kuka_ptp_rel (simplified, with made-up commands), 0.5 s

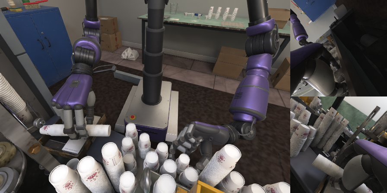R joints -2 14 -23 109 -8 -45 24, 691 -197 658, 34 7 -94, 93 14 34, 46, tips 27 45 217, 42 117 219, 11 118 219, -17 71 102, -37 71 92. L joints 16 30 -42 60 -23 55 -44, 732 234 608, 90 -44 1, 44 90 1, 36, tips 26 -38 218, 27 -126 219, 11 -76 129, -17 -72 114, -38 -68 103. Torso joints 502. Camera 977 127 1154, -74 -15 -66, -20 98 1

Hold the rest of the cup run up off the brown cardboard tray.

R: GRIP(31.3)
R: SET_ring({ring_x 0.4, ring_y 2.5, ring_z -1.1})
R: SET_little({little_x -0.9, little_y 1.9, little_z -1.3})
L: PTP_REL {A1 -5.40, A2 5.38, A3 1.05, A4 9.34, A5 1.15, A6 -2.86, A7 1.93}
L: GRIP(44.5)
L: SET_thumb({thumb_x 0.1, thumb_y 5.9, thumb_z 0.0})
L: SET_index({index_x 0.2, index_y -5.6, index_z 0.1})
L: SET_ring({ring_x 0.0, ring_y 0.4, ring_z 1.0})
